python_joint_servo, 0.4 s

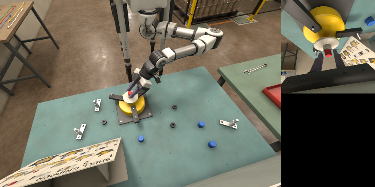R joints -59 88 85 137 86 51 3, 590 -205 143, 11 -68 -73, 99 17 0, 34. Torso joints 644. Base. Camera 998 -224 679, -58 10 -81, 24 97 -5
arm.servo_j([-1.026, 1.541, 1.490, 2.390, 1.495, 0.892, 0.052])
arm.gripper.move(0.034)
torso.move(0.644)
base.move(0.000, 0.000, 0.000)

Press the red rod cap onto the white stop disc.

arm.servo_j([-0.662, 1.884, 1.505, 2.182, 1.291, 1.286, -0.112])
